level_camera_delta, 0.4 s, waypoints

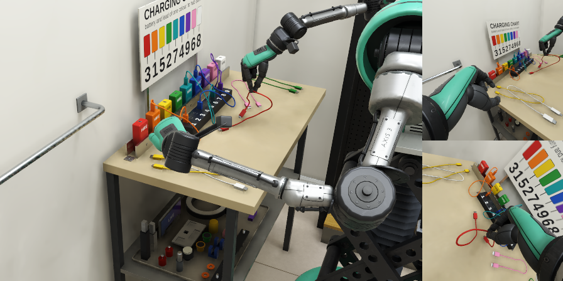R 149 619 1406, -1 100 6, -100 0 -7, 0, tips 16 40 125, 18 50 125, 7 45 63, -10 43 56, -22 42 51. L -43 582 990, 19 78 60, 53 43 -73, 14, tips 15 -27 125, 15 -68 126, 7 -43 74, -10 -41 66, -21 -39 60. Base. Camera 744, 2 50 87, 100 -4 0

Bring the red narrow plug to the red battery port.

R516558443507492501501t501521492i502482492m500500500r500500500l500500500 L500500500500500500499t500500500i500500500m500500500l500500500 B500500500
